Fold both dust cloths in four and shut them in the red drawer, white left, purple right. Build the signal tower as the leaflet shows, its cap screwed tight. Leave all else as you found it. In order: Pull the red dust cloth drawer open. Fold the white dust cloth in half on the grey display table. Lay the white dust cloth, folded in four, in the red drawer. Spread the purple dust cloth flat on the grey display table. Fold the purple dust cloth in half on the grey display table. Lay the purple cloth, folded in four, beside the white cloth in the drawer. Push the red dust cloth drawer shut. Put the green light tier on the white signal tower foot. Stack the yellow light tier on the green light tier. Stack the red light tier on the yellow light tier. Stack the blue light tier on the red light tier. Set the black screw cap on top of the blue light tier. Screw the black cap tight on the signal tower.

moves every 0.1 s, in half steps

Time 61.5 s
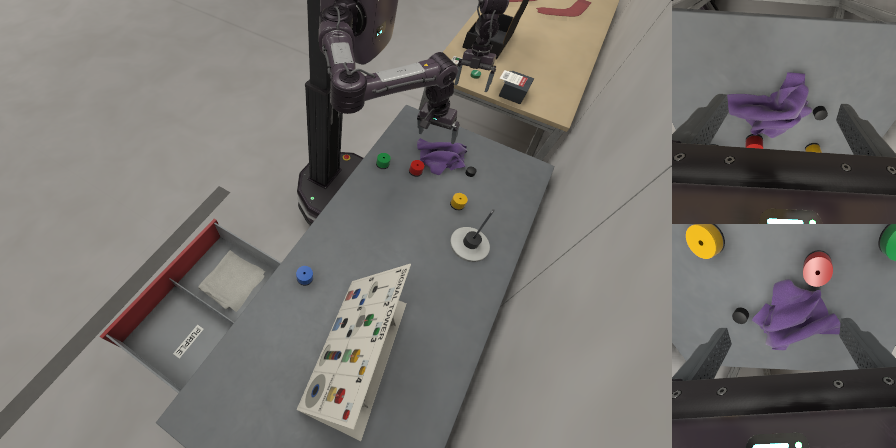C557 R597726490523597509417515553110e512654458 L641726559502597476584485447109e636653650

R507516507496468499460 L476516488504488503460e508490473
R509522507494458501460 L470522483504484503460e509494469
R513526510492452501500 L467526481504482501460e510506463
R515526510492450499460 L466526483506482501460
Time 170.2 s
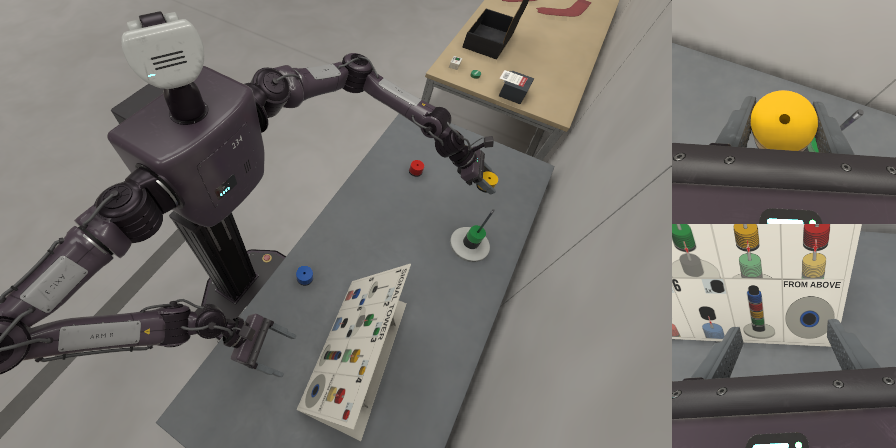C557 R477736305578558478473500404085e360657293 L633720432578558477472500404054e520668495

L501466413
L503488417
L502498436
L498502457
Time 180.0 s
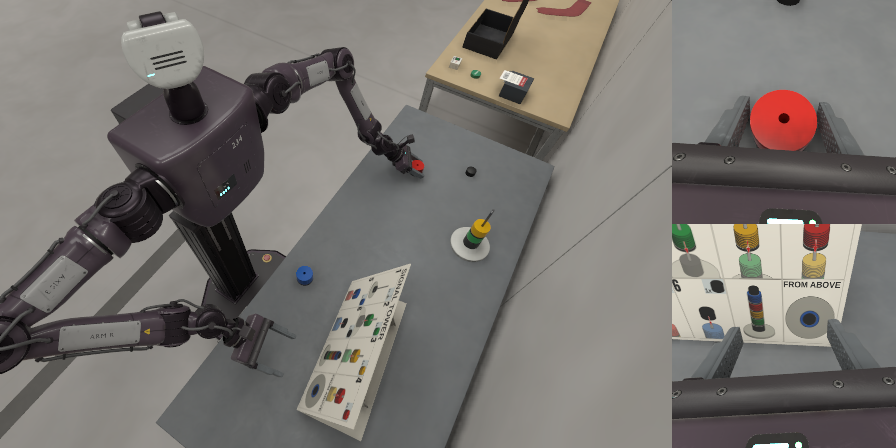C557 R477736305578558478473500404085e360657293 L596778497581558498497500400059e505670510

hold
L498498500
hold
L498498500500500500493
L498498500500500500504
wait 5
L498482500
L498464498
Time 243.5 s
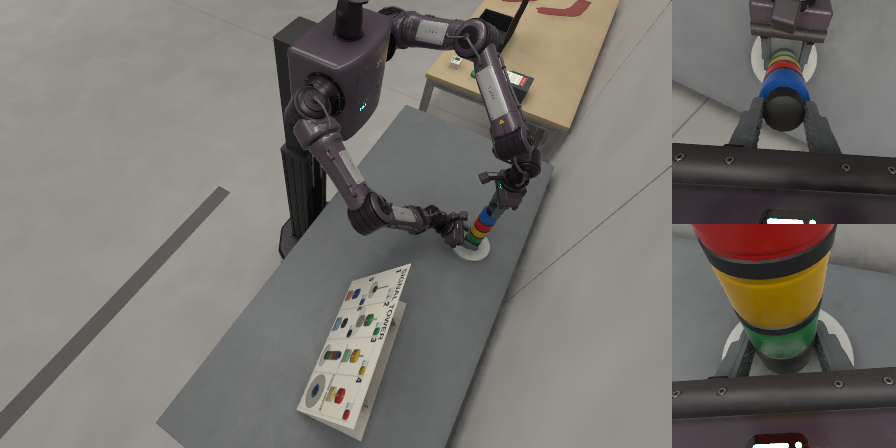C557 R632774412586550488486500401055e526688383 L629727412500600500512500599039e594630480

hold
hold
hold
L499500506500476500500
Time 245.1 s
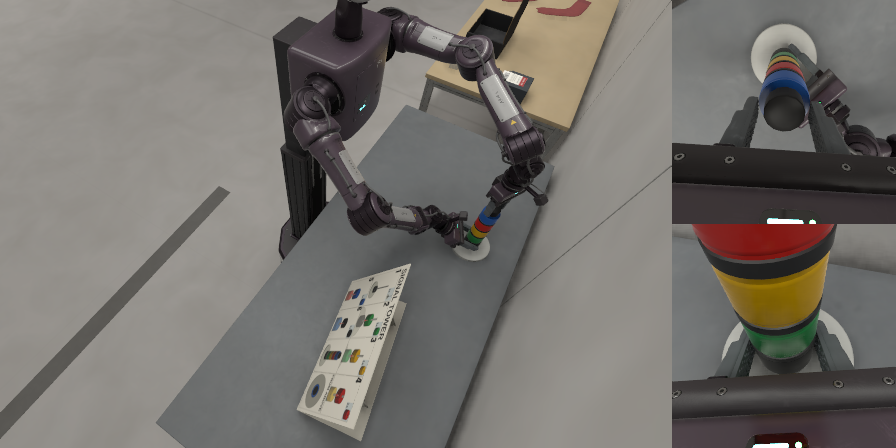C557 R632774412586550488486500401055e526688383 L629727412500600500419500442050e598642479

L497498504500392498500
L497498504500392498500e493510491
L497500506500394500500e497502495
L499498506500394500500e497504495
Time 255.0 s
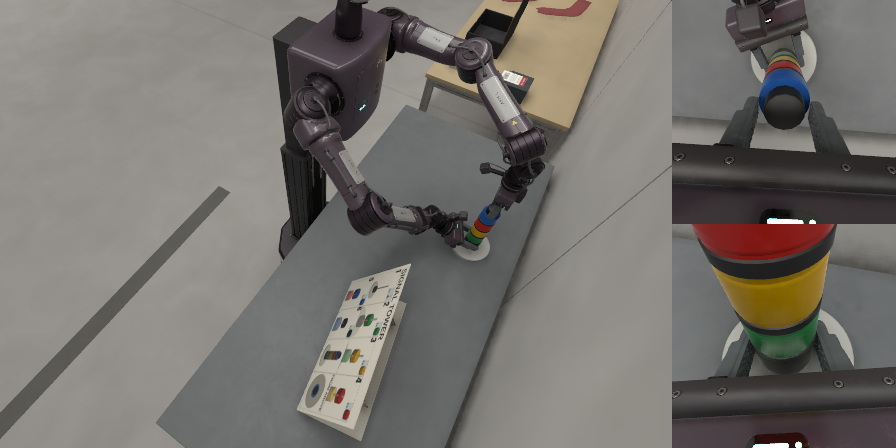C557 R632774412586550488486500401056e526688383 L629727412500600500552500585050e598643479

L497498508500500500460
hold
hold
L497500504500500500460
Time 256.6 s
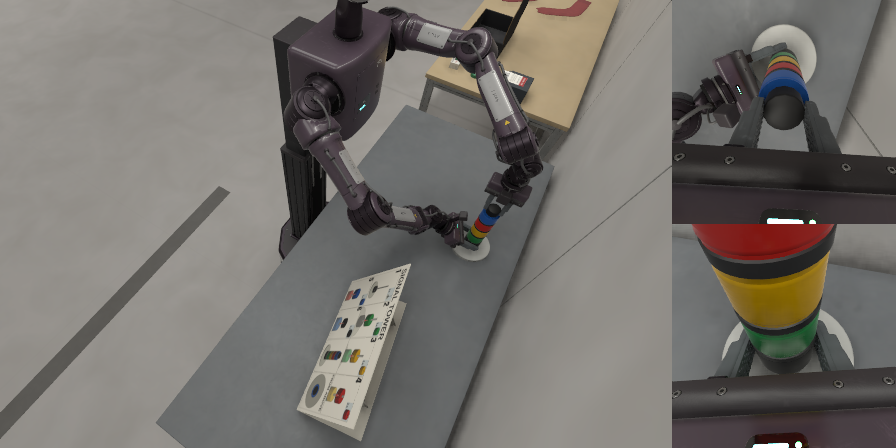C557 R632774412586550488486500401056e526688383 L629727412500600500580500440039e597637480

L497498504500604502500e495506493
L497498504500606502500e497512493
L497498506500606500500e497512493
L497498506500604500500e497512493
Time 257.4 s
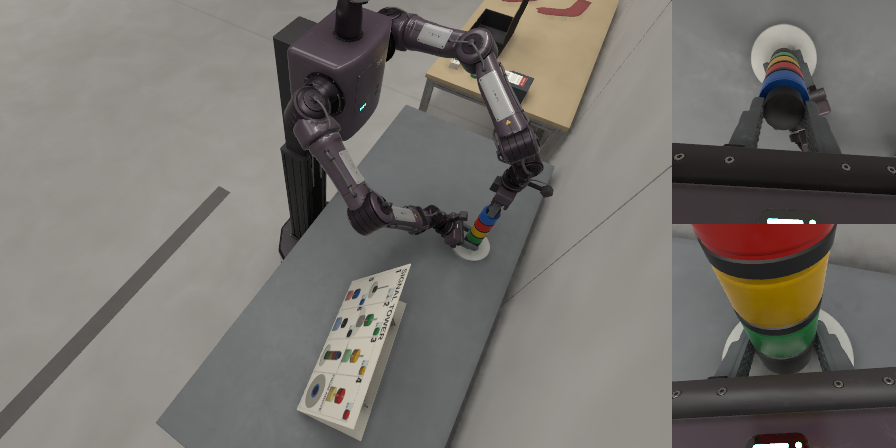C557 R632774412586550488486500401056e526688383 L629727412500600500436500423039e597637480

L497498506500606500500e493508491
L497498506500606500500e493508491
L497498506500606500500e493508491
L497498504500606500500e493506491
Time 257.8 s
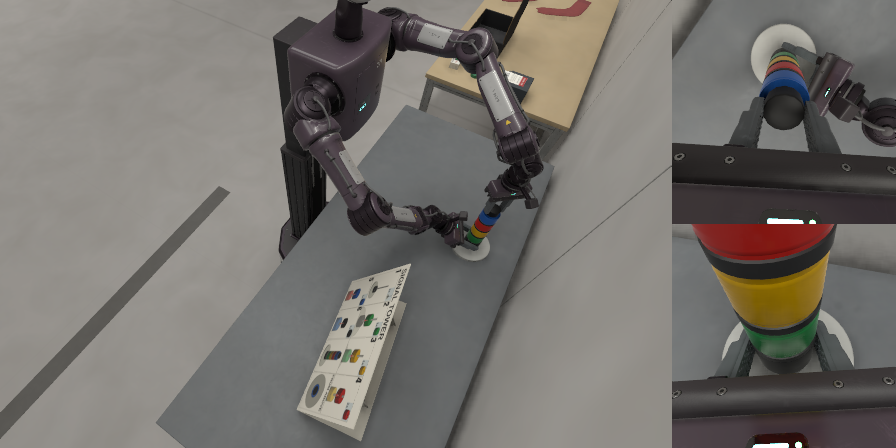C557 R632774412586550488486500401056e526688383 L629727412500600500400500495039e597637480

L497498504500604500500e491502491
L497498506500606500500e495506493
L497498506500606500500e495508493
L497498504500604500500
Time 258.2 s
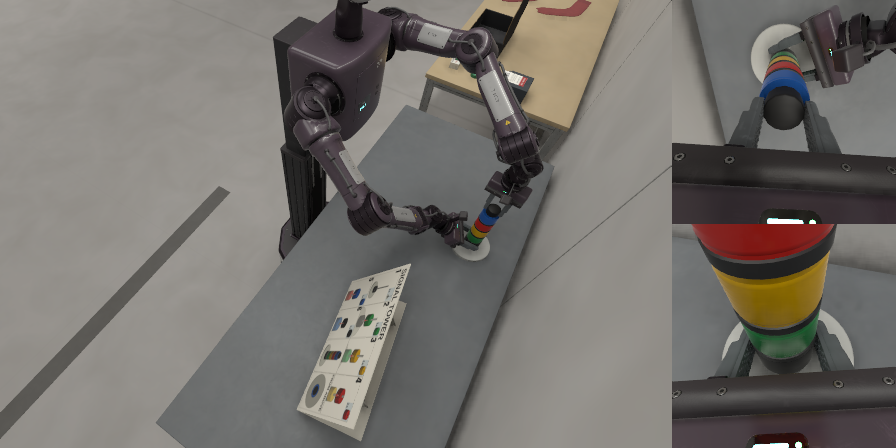C557 R632774412586550488486500401056e526688383 L629727412500600500427500569039e597637480

L497498504500606500500
L497498504500606500500
L497498504500582500500
L497498506500538500500
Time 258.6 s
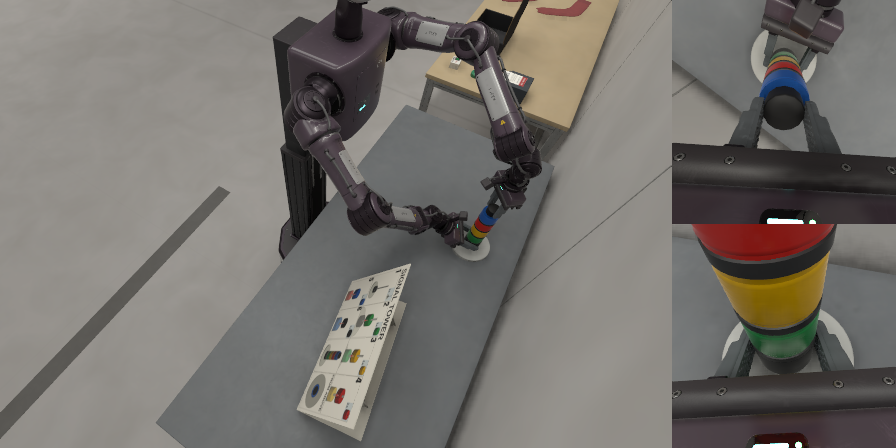C557 R632774412586550488486500401056e526688383 L629727412500600500492500600039e595632480

hold
L497496504500502500500
hold
hold
L497496506500500500511
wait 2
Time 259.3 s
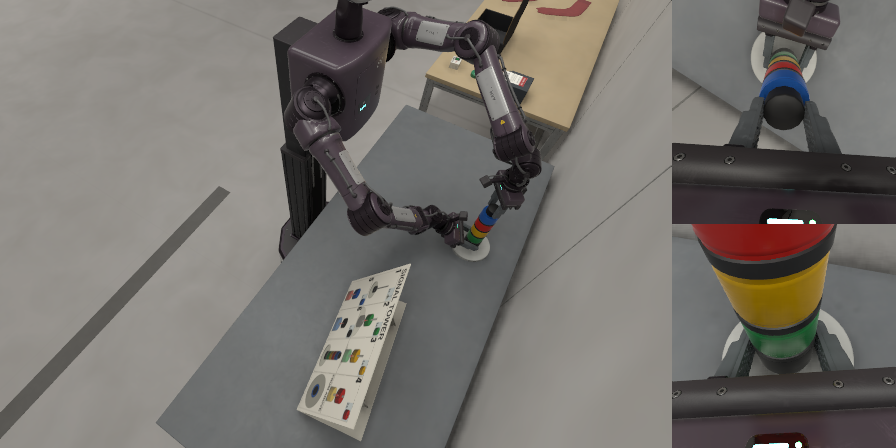C557 R632774412586550488486500401056e526688383 L629727412500600500496500600039e595631480

hold
L499498504
hold
L499500504500476500500
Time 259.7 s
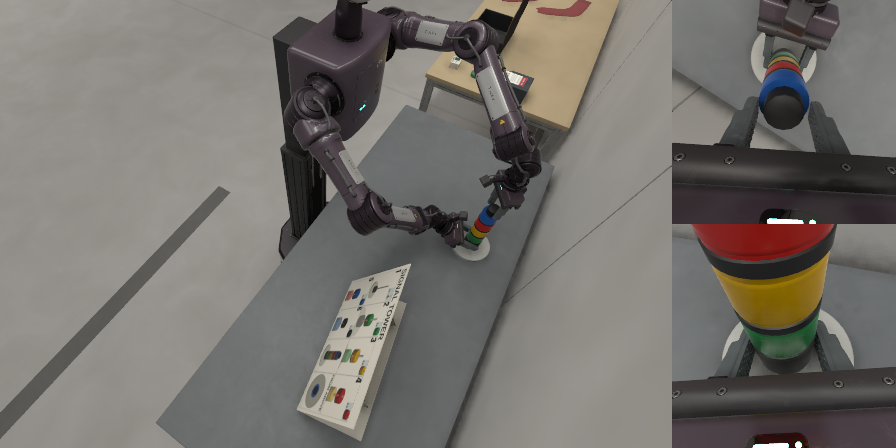C557 R632774412586550488486500401056e526688383 L629726412500600500496500600050e595631480

L499500504500434500500
L499500504500404500500
L499498506500396500500
L497498506500396500500e505536493
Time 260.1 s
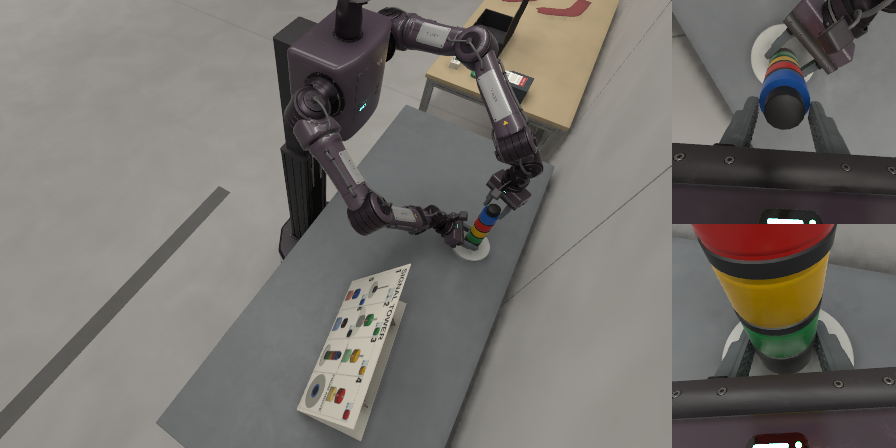C557 R632774412586550488486500401056e526688383 L629727412500600500437500578050e596635480

L497500504500394500500
L499500506500394498500
L497498506500396498500
L497500506500396500500e495518491
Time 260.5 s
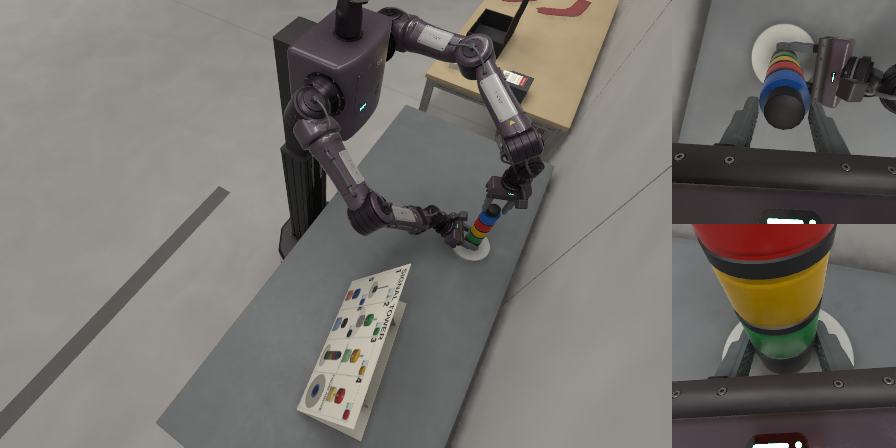C557 R632774412586550488486500401056e526688383 L629726412500600500400500508050e598641479

L499500506500396500500
L497498506500396500500e495508493
L497498504500396500500e495498495
L497498506500396498500
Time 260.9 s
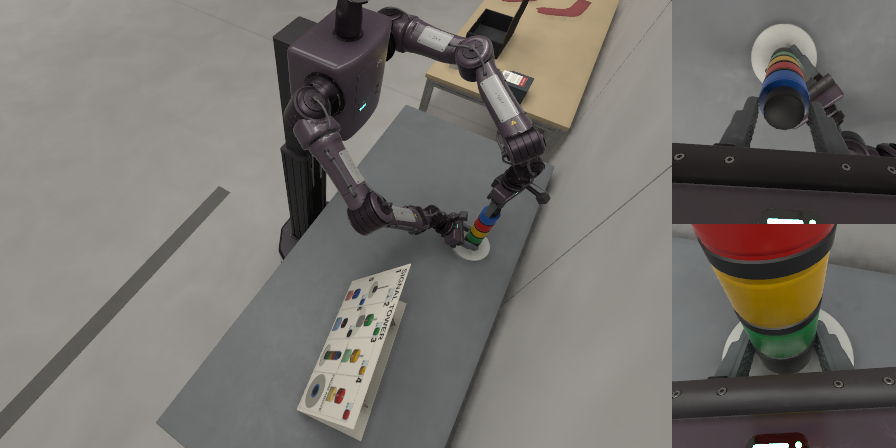C557 R632774412586550488486500401056e526688383 L630727412500600500426500433050e597642479

L497500506500394498500e495510493
L497500506500394500500e495498495
L499498506500396500500
L497498506500396500500e495508493
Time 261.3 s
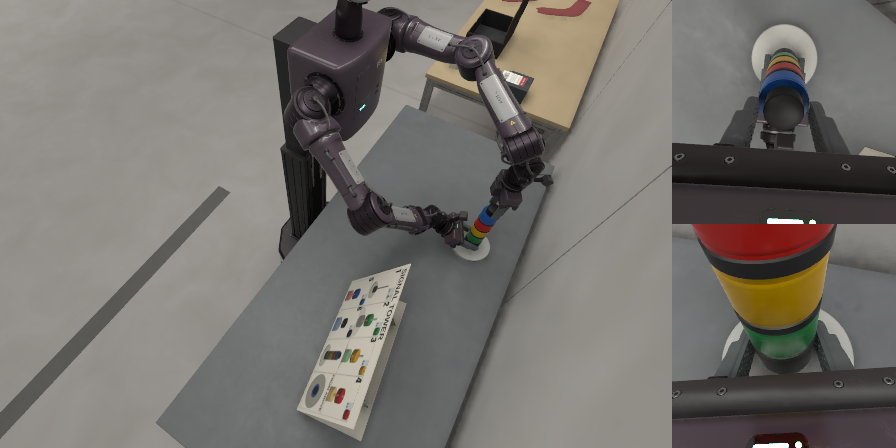C557 R632774412586550488486500401056e526688383 L630726412500600500497500400050e597642479

L497500506500394500500
L497498506500394500500e497506495
L497500506500396500500e498500498
L499498506500396498500e493502493
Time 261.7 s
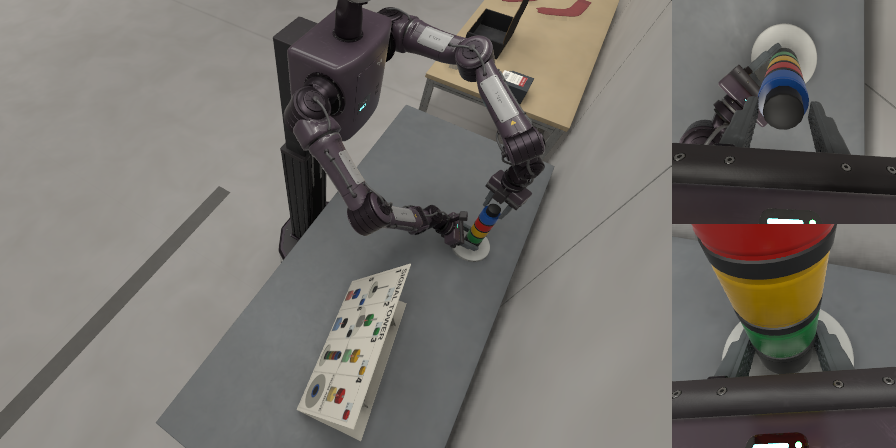C557 R632774412586550488486500401056e526688383 L630727412500600500571500429050e598642479

L497498506500394500500e495506493
L497498506500394500500e495508493
L497500506500394500500e497506495
L497500506500394500500e497506495
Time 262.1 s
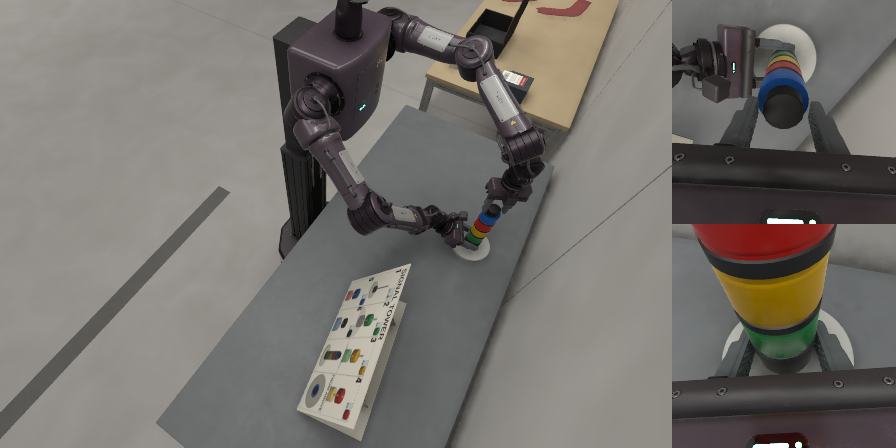C557 R632774412586550488486500401056e526688383 L629727412500600500600500503050e597642479

L497498506500396500500e495508493
L497498506500396500500e495508493
L497500506500394500500e495506493
L497500506500420500500
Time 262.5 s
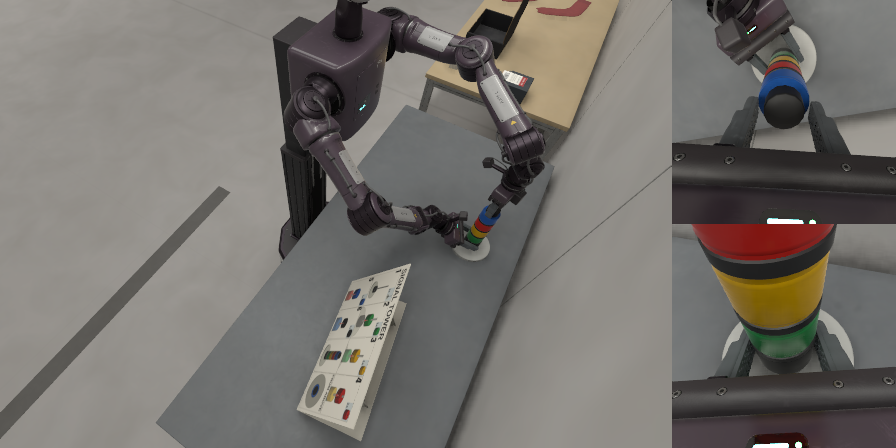C557 R632774412586550488486500401056e526688383 L629727412500600500567500575050e597642479

L497500506500462500500
hold
hold
L497498506500502500460
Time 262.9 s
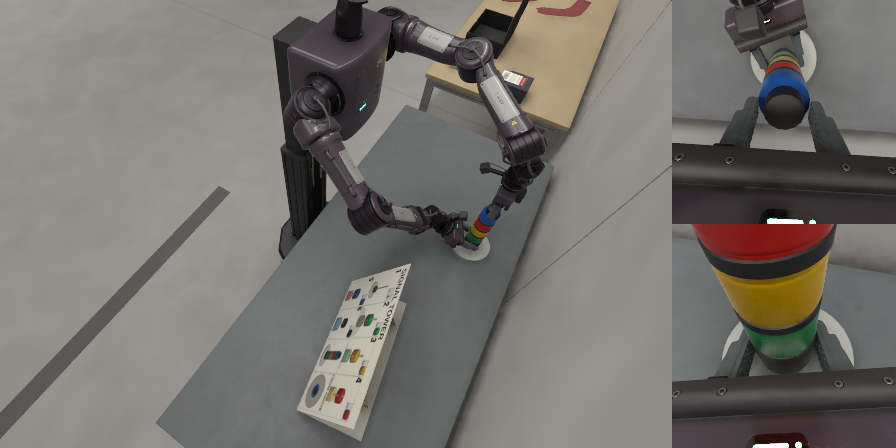C557 R632774412586550488486500401056e526688383 L629727412500600501553499585050e597643479

L497498506500502500460
L497498506498500500460
hold
L499498506500500500500
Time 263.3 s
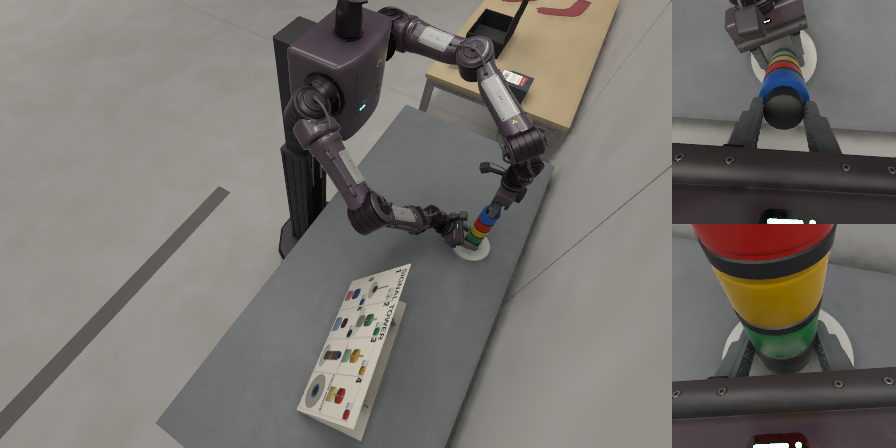C557 R632774412586550488486500401056e526688383 L629727412500600500553500585039e598642480

L497498504500500500490
L497498504500524500490
L497498504500568500490
L497498504500598500500
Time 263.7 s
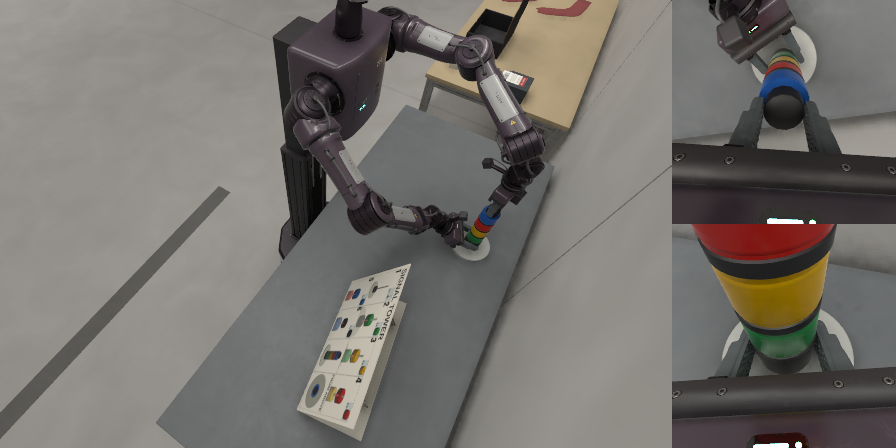C557 R632774412586550488486500401056e526688383 L629727412500600500578500563039e597642479

L497498504500606500500e492476499
L497498506500608500500
L497498508500610500500e495498495
L497498508500594500500e497506495
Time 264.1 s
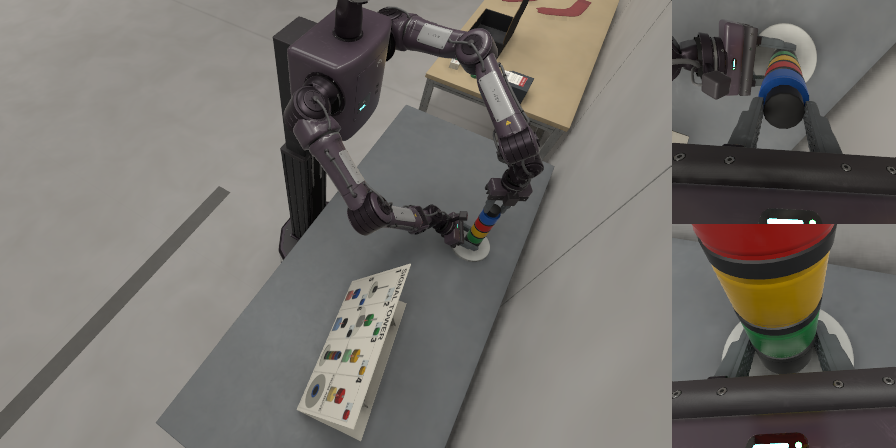C557 R632774412586550487485500401056e526688384 L629727412500600500599500489040e597637480

R502498502500498500500 L497498508500564500500e495508493
L497498506500544500500e495508493
L497498506500538500500
L497500506500540500500e495506493
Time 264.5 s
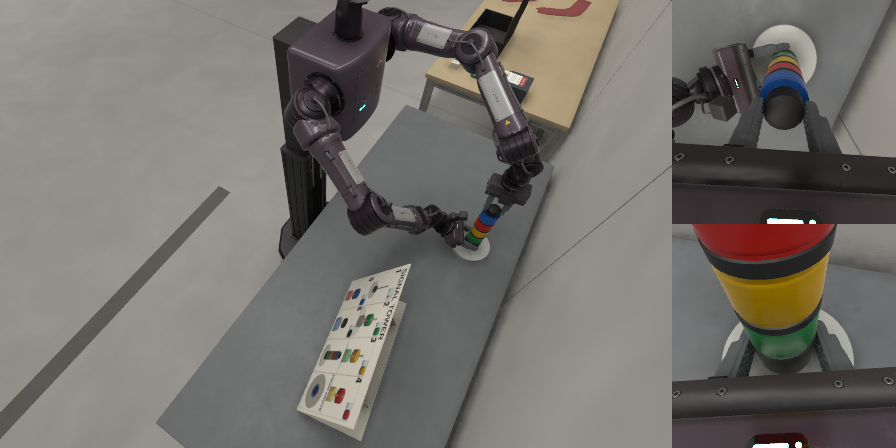C557 R632774412586550487485500401055e526689383 L629727412500600500590500457039e597637480

L497500504500540500500
L497500504500540500500
L497498504500540500500e497512493
L497498506500538500500
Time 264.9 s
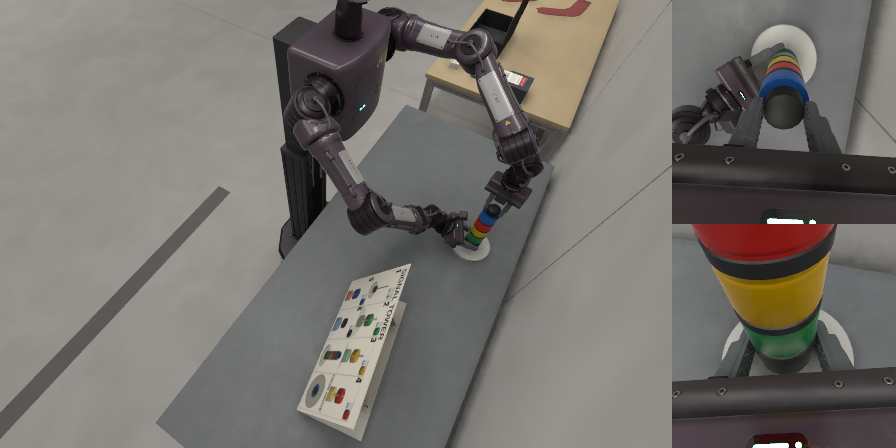C557 R632774412586550487485500401055e526689383 L629727412500600500575500434039e597637479

L497500506500536500500
L497500506500538500500
L497500506500538502500e495506493
L497500506500554502500e497510493
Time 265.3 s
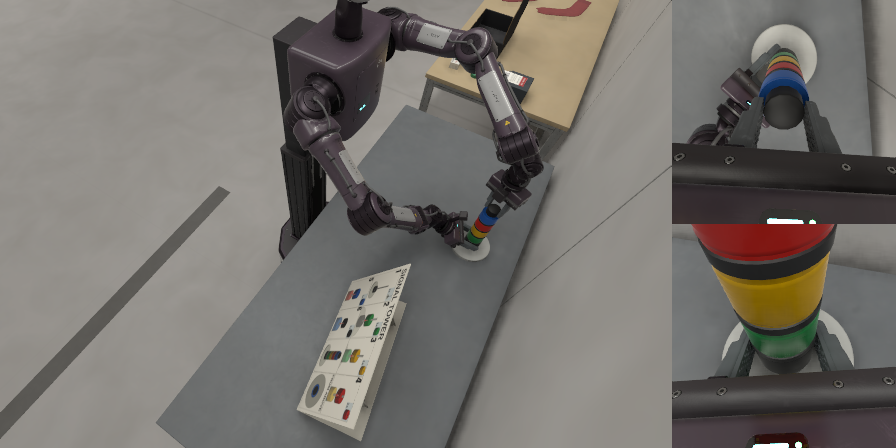C557 R632774412586550487485500401055e526689383 L629727412500600500554500416039e597637480

L497500506500584500500e497510493
L497498506500588500500
L499498506500562500500e495506493
L499498506500546500500
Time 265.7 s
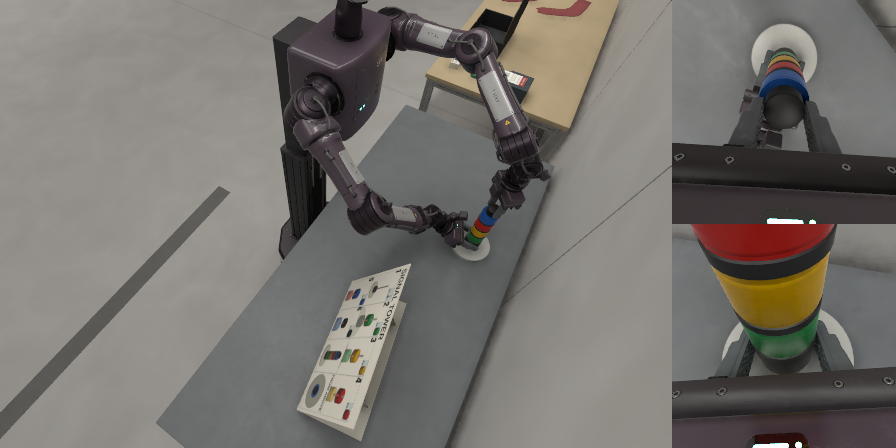C557 R632774412586550487485500401055e526688384 L629727412500600500504500400039e597637480

L499498506500542500500
L497498506500540500500e495508493
L497500506500538500500
L499500506500554500500e497510493
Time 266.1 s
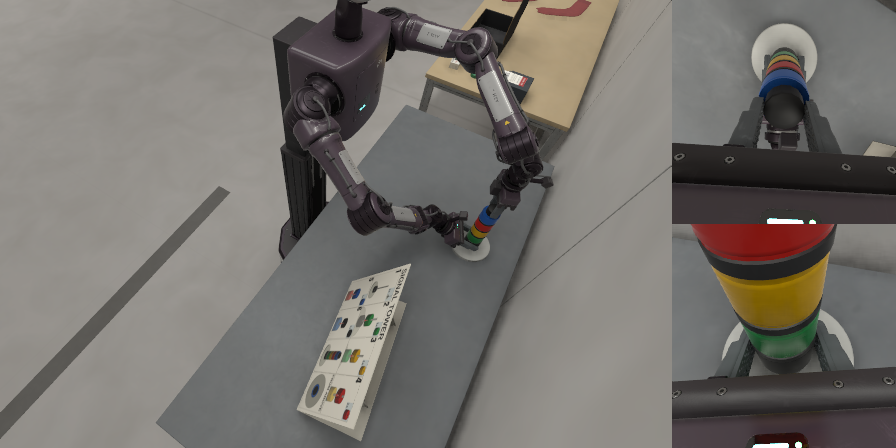C557 R632774412586550487485500401055e526689383 L629727412500600500474500403039e597637480

L499500504500582500500e497510493
L499500504500602500500e495508493
R500498502500500500500 L499498504500488500500e495506493
hold
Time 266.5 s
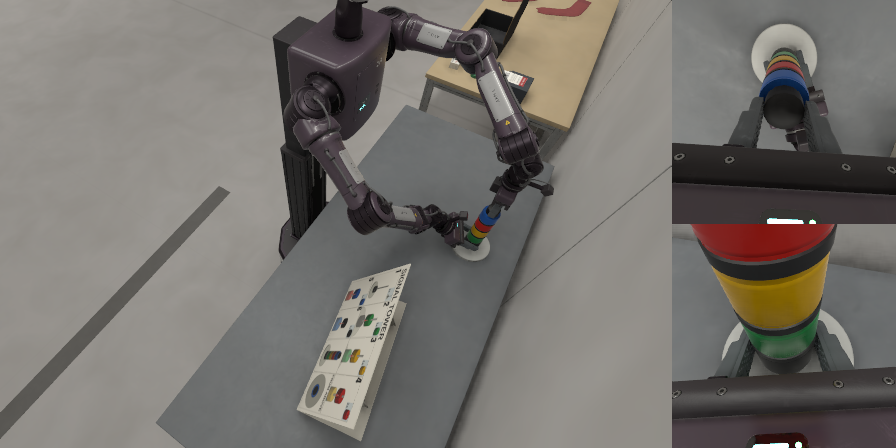C557 R632774412585550487485500401056e526688384 L629726412500600500455500411039e597637479

hold
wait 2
R500498502500500500530 L497498506500498500526
hold
hold
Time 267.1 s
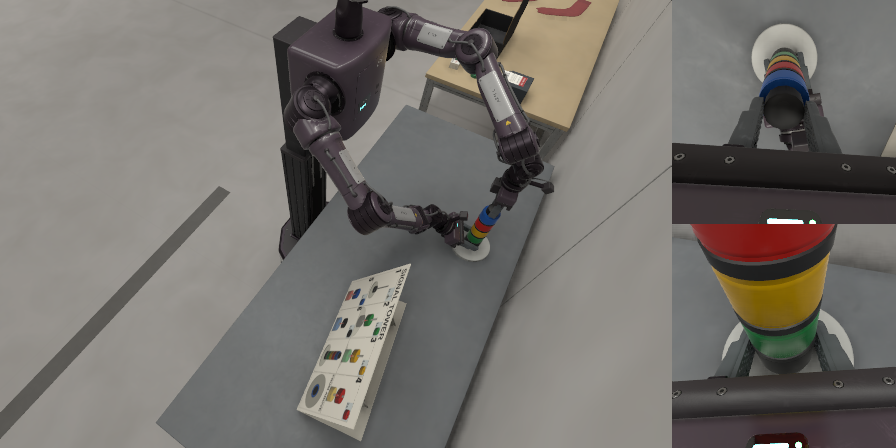C557 R632774412585550487485500401056e526688384 L629726412500600500458500409047e597637479

hold
hold
hold
R495498503 L497498504
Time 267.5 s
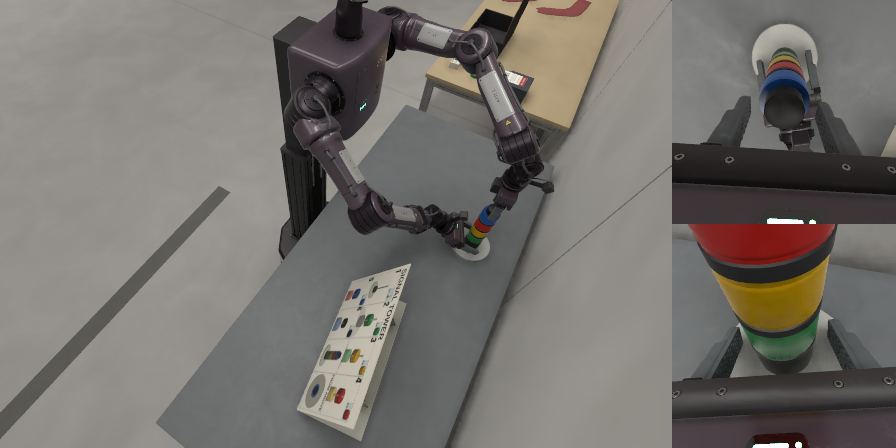C557 R633774412585550487485500401085e526688384 L629726412500600501458500409064e597637480

R481492505 L497484504
R465484507 L497464506
R442472511 L500440510
R423460515 L505428519
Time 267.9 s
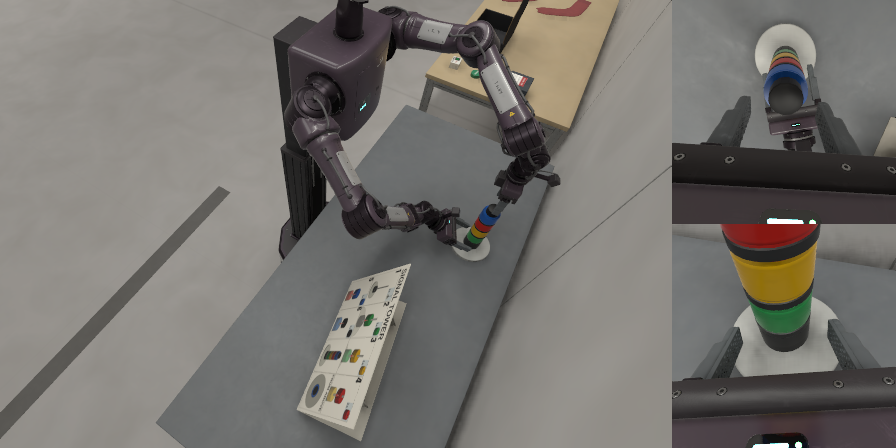C557 R623770413585551487485500401085e522686379 L630717413500600500458500409064e596633480

R421446514 L518434539
R427436515 L533452562
R435432516 L543464575
R439434515e444480471 L544472580
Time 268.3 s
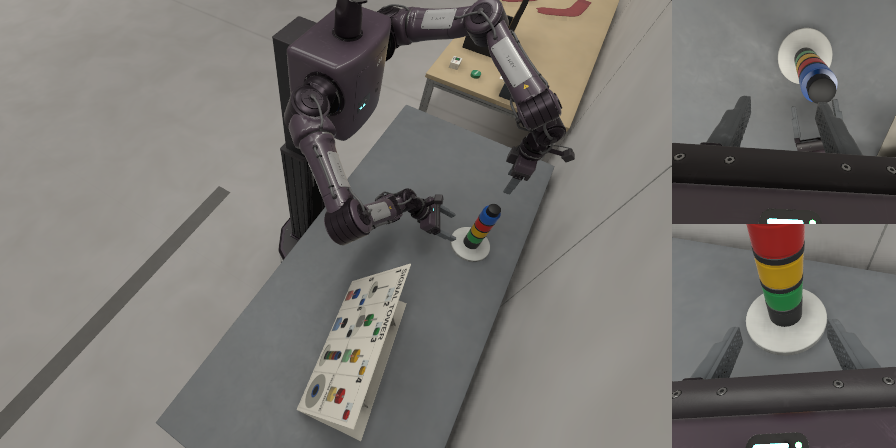C557 R607755416585551487485500401085e512678370 L638707426500600500458500409064e601624491

R452446509e449488478 L534478566
R465462505 L522484544
R481480503 L511492522
hold
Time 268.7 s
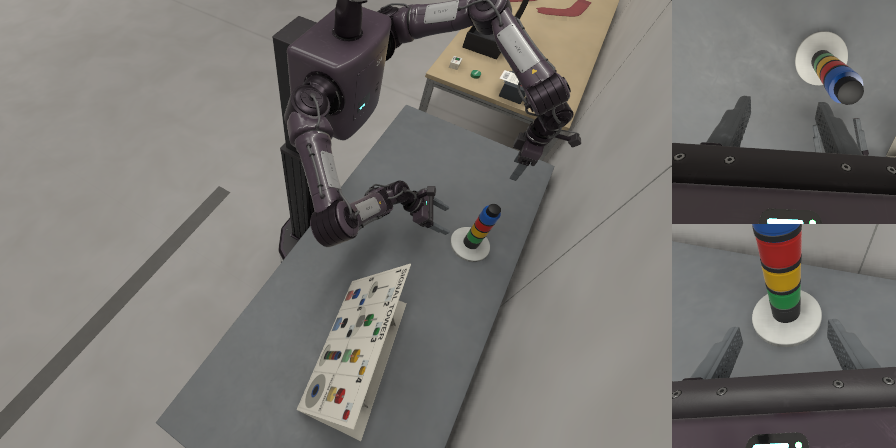C557 R601749417585550487485500401085e504675367 L642704434500600500458500409064e604621499

hold
hold
L497498506
hold
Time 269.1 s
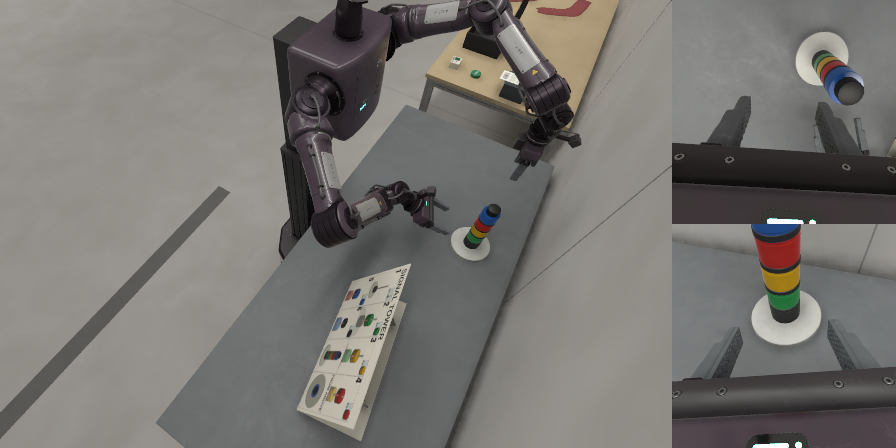C557 R601749416585550487485500401085e504676367 L642704434500600501458501409064e604620499

R495498503
R495498503
hold
hold
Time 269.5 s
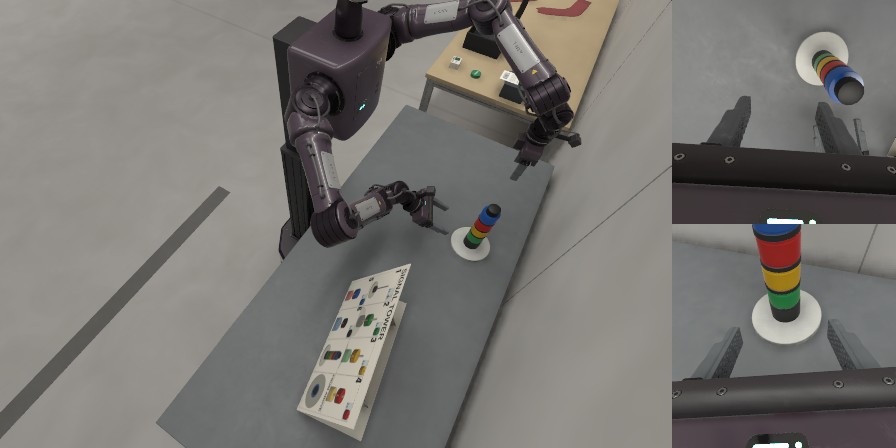C557 R600749417585550487485500401085e504676367 L642704434500600501458500409064e604620499

hold
hold
hold
hold
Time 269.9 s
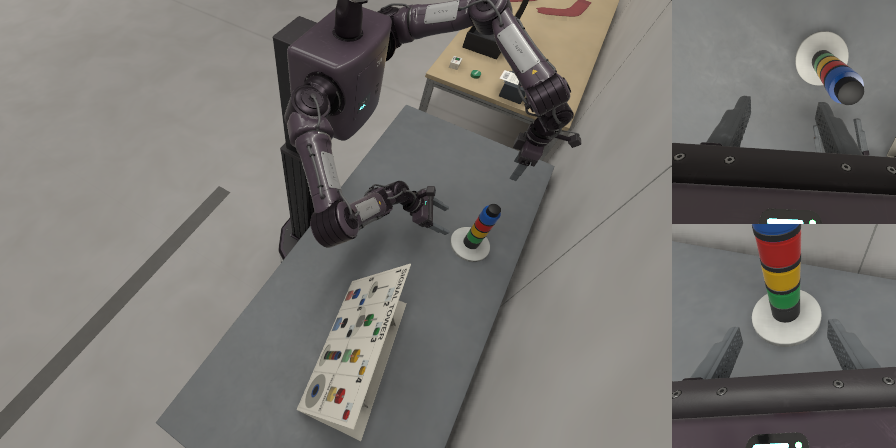C557 R600749417585550487485500401085e504676367 L642704434500600501458500409064e604620499

hold
hold
hold
hold
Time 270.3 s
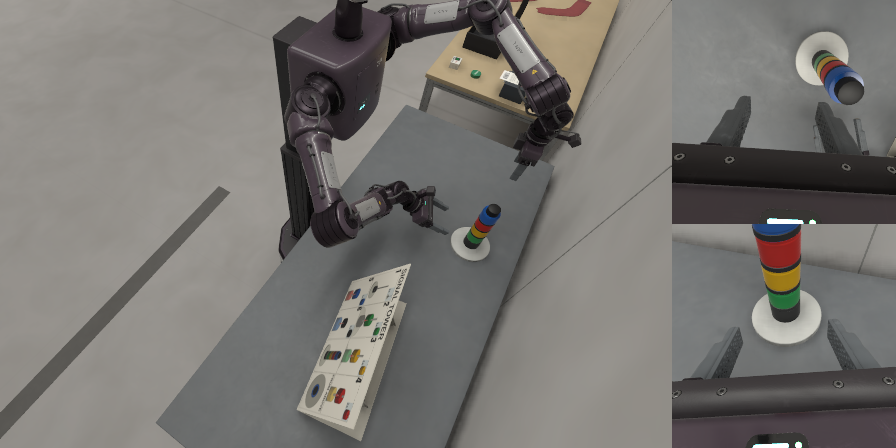C557 R600749417585550487485500401085e504676367 L642704434500600501458500409064e604620499

done
